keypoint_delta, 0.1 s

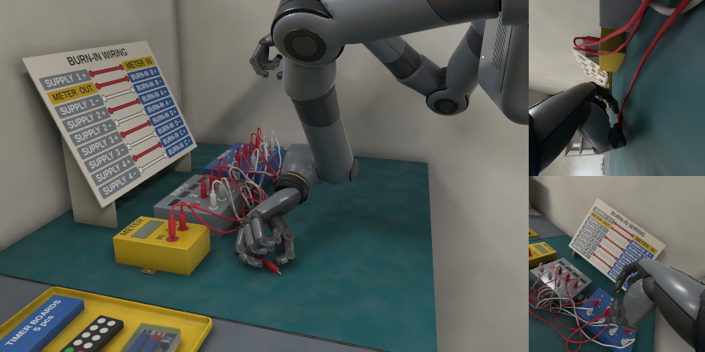R 17 164 1073, -13 98 -15, -99 -11 11, 7, tips 18 30 108, 25 63 109, 6 44 75, -13 40 67. L 9 415 681, 16 69 -70, 90 19 40, 7, tips 18 -30 108, 25 -63 109, 6 -44 75, -13 -40 67. Base. Camera 424, 0 35 94, 100 0 0

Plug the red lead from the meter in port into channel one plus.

R500500500t500500500i500499500m500500499r500500501 L500504500504502502496501499t500500500i500500500m500500500r500500500 B500500500
